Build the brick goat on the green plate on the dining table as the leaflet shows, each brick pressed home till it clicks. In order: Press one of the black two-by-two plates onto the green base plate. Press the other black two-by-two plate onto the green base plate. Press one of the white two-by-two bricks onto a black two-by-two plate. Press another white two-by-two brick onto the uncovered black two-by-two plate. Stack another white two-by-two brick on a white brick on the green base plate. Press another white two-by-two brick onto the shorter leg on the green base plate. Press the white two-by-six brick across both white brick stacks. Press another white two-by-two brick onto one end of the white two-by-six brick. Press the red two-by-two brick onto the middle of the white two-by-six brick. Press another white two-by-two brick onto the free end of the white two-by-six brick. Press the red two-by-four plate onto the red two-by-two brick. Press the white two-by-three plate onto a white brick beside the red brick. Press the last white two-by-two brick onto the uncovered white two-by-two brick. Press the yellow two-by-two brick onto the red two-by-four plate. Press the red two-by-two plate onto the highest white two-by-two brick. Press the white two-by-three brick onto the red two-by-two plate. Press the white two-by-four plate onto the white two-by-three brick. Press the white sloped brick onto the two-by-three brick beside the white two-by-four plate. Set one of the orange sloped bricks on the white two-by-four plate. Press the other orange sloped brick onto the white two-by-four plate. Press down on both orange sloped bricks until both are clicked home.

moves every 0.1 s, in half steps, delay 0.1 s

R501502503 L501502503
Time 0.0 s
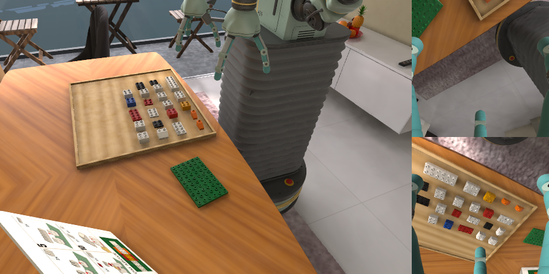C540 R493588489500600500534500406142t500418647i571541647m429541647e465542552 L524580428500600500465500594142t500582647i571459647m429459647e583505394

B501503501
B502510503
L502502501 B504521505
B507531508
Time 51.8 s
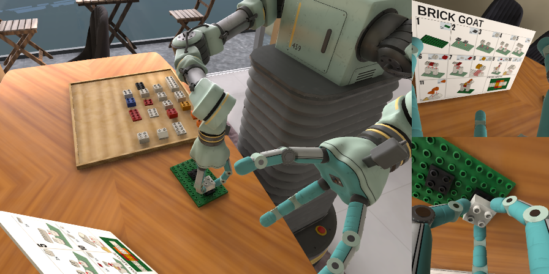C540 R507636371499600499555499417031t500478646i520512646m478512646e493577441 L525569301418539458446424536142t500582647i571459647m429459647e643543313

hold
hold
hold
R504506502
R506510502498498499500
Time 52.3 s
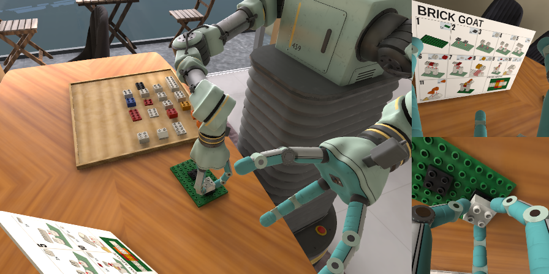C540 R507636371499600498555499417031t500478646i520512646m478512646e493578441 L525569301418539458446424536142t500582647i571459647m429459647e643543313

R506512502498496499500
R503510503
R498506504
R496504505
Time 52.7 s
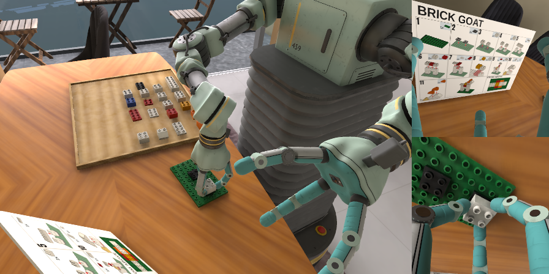C540 R507638370499600498556498417031t500478646i520512646m478512646e493579441 L525569301418539458446424536142t500582647i571459647m429459647e643543313

R499506506
R501506507
R502508505m520492491
R500510504
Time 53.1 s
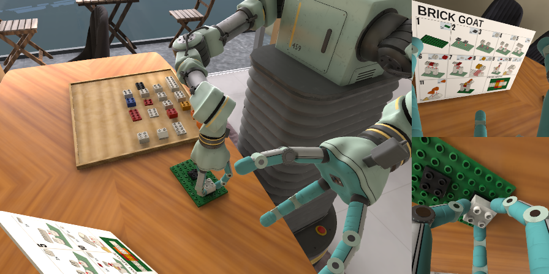C540 R507638371499600497557498418030t500478645i520512646m478512646e493579441 L525569301418539458446424536142t500582647i571459647m429459647e643543313

R501516503
R501522503
R501524503
R501526503
Ri483490492m518490492
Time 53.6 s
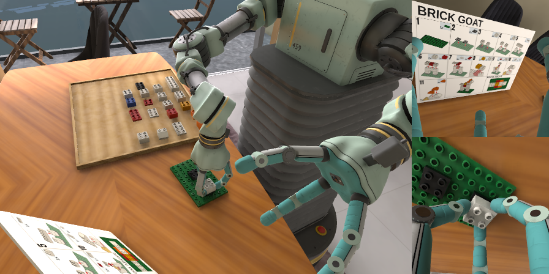C540 R507638371499600497557498418030t500479645i520512646m478512646e493579441 L525569301418539458446424536142t500582647i571459647m429459647e643543313

hold
R500520504
R500516504
R501510503
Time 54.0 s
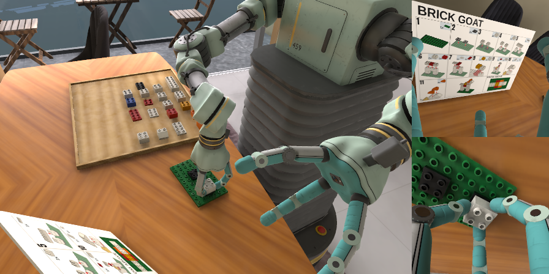C540 R507638371499600497556498417030t500479645i520511645m478511646e493580441 L525569301418539458446424536142t500582647i571459647m429459647e643543313

R501508503
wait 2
R501504503
R501500503
R501498503
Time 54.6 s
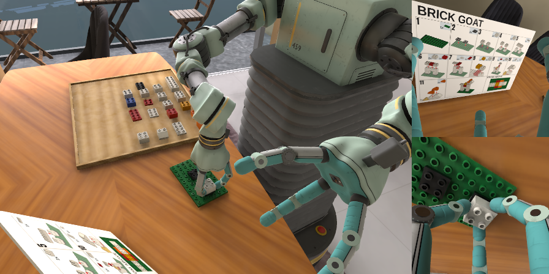C540 R507638371499600498557498418030t500479645i520511646m478511646e493579441 L525569301418539458446424536142t500582647i571459647m429459647e643543313

R501496503
R501496503
hold
hold
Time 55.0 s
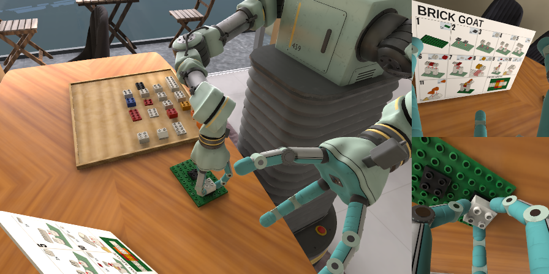C540 R507638371500600498557498418030t500478645i520511646m478511646e493579441 L525569301418539459446424536142t500582647i571459647m429459647e643543313

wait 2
R500500504502500501500
R500502504
R500504504
R500506504
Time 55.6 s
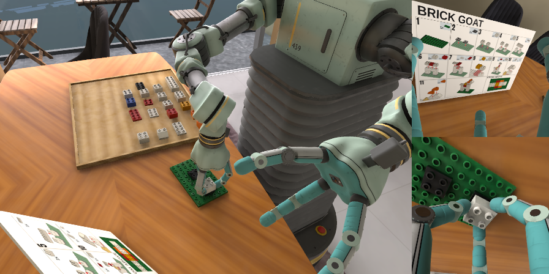C540 R507637371499600498557499418030t500478645i520511646m478511646e493578441 L525569301418539458446424536142t500582647i571459647m429459647e643543313

R498506504
R496504505
R499504506
R504502506
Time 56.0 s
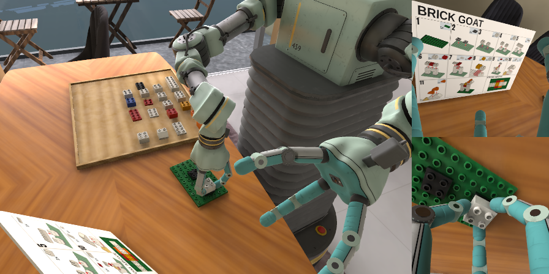C540 R507638371499600499557499418030t500478645i520511646m478511646e493579441 L525569301418539458446424536142t500582647i571459647m429459647e643543313

R505504504
R501506503
R499512502
R499518502
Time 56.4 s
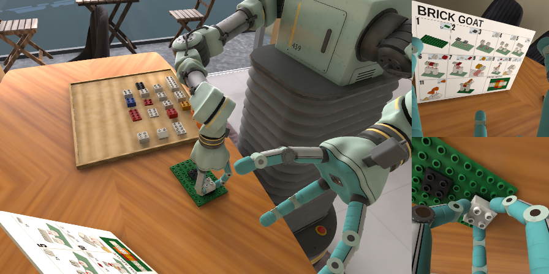C540 R507638372499600498557499418030t500478645i520511646m478511646e493579442 L525569301418539458446424536142t500582647i571459647m429459647e643543313

R499520502
R499522502
hold
hold
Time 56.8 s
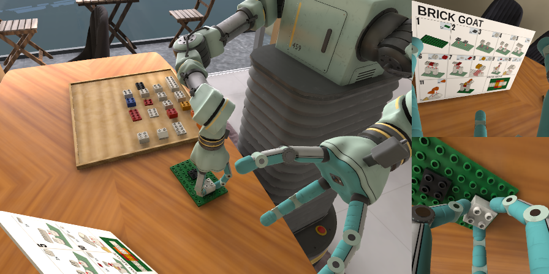C540 R507639371499600498557499418030t500478645i520511646m478511646e493580441 L525569301418539458446424536142t500582647i571459647m429459647e643543313

R501512503
R501508503
R499504502
R499502502
hold
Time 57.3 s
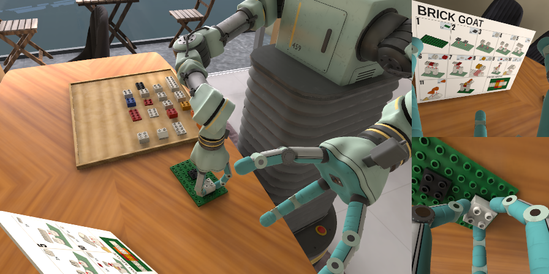C540 R507639371499600498557499417030t500478645i520510646m478511646e493580441 L525569301418539458446424536142t500582647i571459647m429459647e643543313

R501502503
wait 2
Rt500509496i486493494m513493494
Rt500503499i495498498m505498498
R501502503t500499500i501500500m499500500
Rt500498500i502501500m498501500
Rt500497500i503501500m498501500
Rt500496500i503502500m497502500
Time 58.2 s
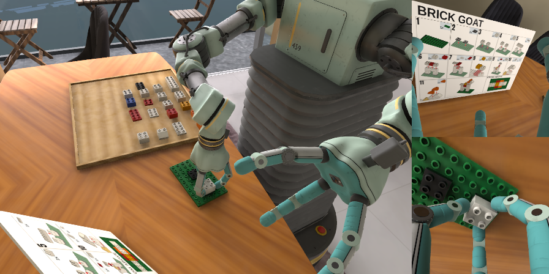C540 R507639371499600499557499418034t500476645i522511646m476511646e493579441 L525569301418539458446424536142t500582647i571459647m429459647e643543313

hold
Rt500497500i502502500m499502500
Rt500497500i502502500
Rt500498501m500502500
Rt500498501
hold
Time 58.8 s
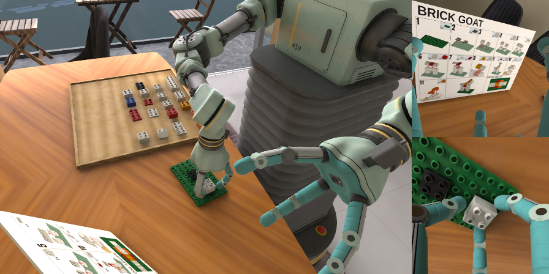C540 R507639371499600499557499418043t500471646i526514646m474514646e493579441 L525569301418539458446424536142t500582647i571459647m429459647e643543313

R501496503i500501500
R501482503
R499462506
R492444523500494500500
R482436547500486500500
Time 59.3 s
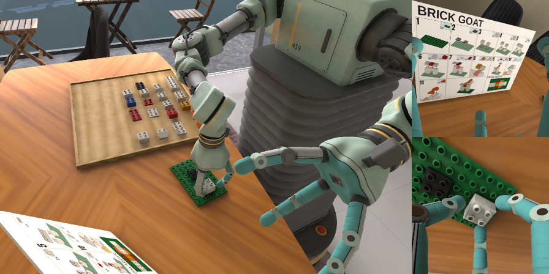C540 R507638371499600499557499418044t500470646i526515646m474515646e493578441 L525569301418539458446424536142t500582647i571459647m429459647e643543313

R471448579500474500500
R461466607500464500500
R455482626502454501500
R453492634503446499500
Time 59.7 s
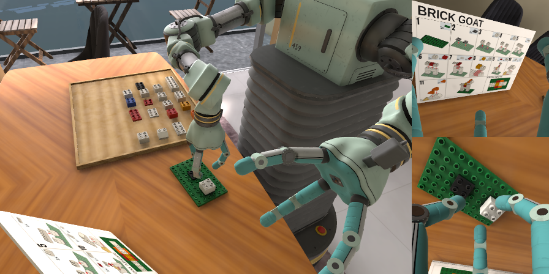C540 R503628381499600498566499425044t500470646i526515646m474515646e485572451 L525569301418539459446424536142t500582647i571459647m429459647e643543313

R451496636503440499500
R451498636503436499500
R451498636503434499500
R451496636502432501500
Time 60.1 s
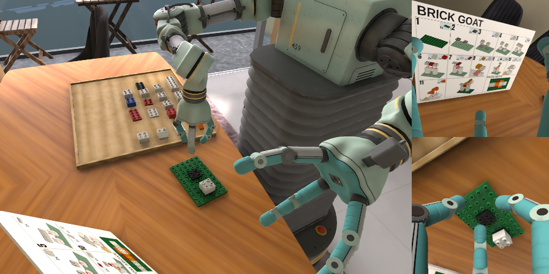C540 R495627402500600499586500449044t500470646i526515646m474515646e475568471 L525569301418539459446424536142t500582647i571459647m429459647e643544314

R452496638502430501500
R452498638503428499500
R452498636501430498500
R452498636501432498500
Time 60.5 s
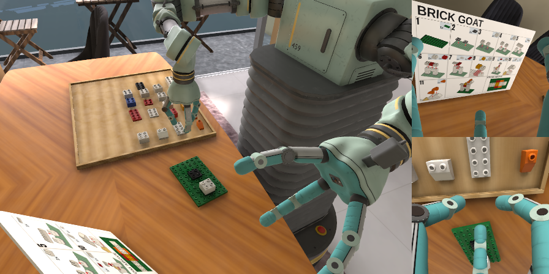C540 R487626424499600499599500485044t500470646i526515646m474515646e471563493 L525569301418539459446424536142t500582647i571459647m429459647e643544314

R451498636500436500500
R451498636502440501500
R453498630502446501500
R457500621502454501500
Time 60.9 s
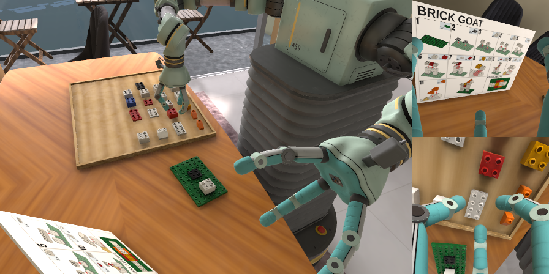C540 R479625446500600500598500521044t500470646i526515646m474515646e473558515 L525569301418539458446424536142t500582647i571459647m429459647e643544314

R463504606502462501500
R469510587500472500500
R479518565500482500500
R486522542
